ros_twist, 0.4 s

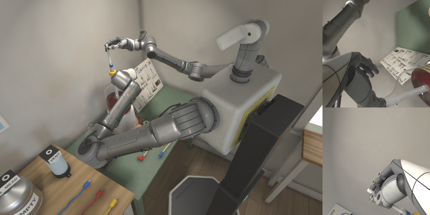R 742 153 630, -5 100 0, 100 5 0, 4, tips 17 39 134, 25 59 135, 7 59 135, -10 70 132. L 649 139 462, 84 1 -55, 0 100 2, 64, tips 12 -11 134, 25 -91 135, 6 -91 135, -11 -91 131. Base. Camera -186 598 1107, 54 -49 -69, -67 -74 0

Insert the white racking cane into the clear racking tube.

right_twist: {linear: {x: -0.001, y: -0.004, z: -0.101}, angular: {x: 0.00, y: 0.00, z: 0.00}}
right_gripper: {position: 0.000}
right_thumb: {thumb_x: 0.000, thumb_y: 0.000, thumb_z: 0.000}
right_index: {index_x: 0.000, index_y: 0.000, index_z: 0.000}
right_middle: {middle_x: 0.000, middle_y: 0.000, middle_z: 0.000}
right_ring: {ring_x: 0.000, ring_y: 0.000, ring_z: 0.000}
left_twist: {linear: {x: -0.049, y: -0.047, z: -0.209}, angular: {x: -0.18, y: 0.62, z: 0.31}}
left_gripper: {position: 0.064}
left_thumb: {thumb_x: 0.000, thumb_y: 0.000, thumb_z: 0.000}
left_index: {index_x: 0.000, index_y: 0.000, index_z: 0.000}
left_middle: {middle_x: 0.000, middle_y: 0.000, middle_z: 0.000}
left_ring: {ring_x: 0.000, ring_y: 0.000, ring_z: 0.000}
cmd_vel: {linear: {x: 0.000, y: 0.000}, angular: {z: 0.000}}
